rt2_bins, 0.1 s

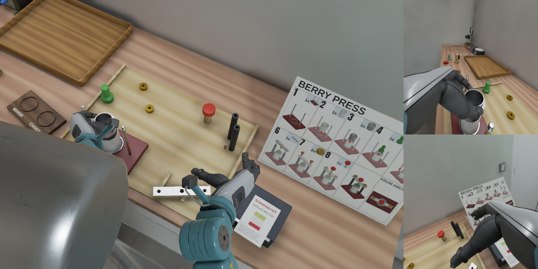R 388 -80 260, 52 61 -60, 74 -67 -3, 96, tips 15 -12 123, 21 106 124, 4 106 125. L 391 265 159, 73 1 -69, 2 -100 0, 28, tips 14 -16 124, 15 -73 125, 6 -45 62. Camera 50 -179 960, 47 21 -86, 49 -87 5

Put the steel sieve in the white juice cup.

0 128 128 128 128 128 128 0 128 128 128 128 128 128 128 128 128 128 128 124 128 128 128 221 128 128 128 128 128 128 128 128 128
